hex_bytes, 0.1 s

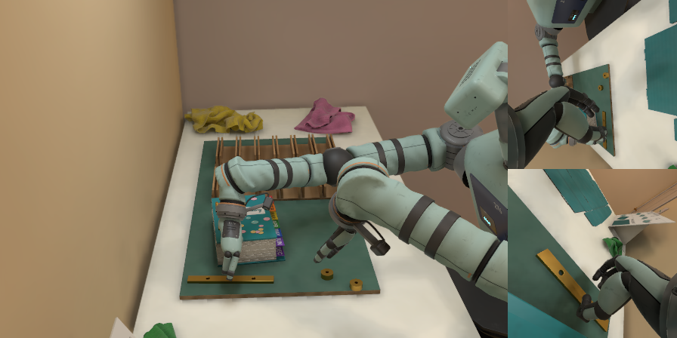R -73 763 1071, -14 99 1, -4 0 -100, 18, tips 13 18 90, 14 61 91, 5 36 62. L 103 598 889, -56 82 9, -46 -22 -86, 26, tips 13 -20 105, 20 -59 105, 6 -59 105. Base. Camera 800, -1 44 90, 100 3 0

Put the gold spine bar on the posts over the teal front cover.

8037F87FF800800800C538008008008008008008008008007F77F9805800800800ABC800800800800800800800800800800800800
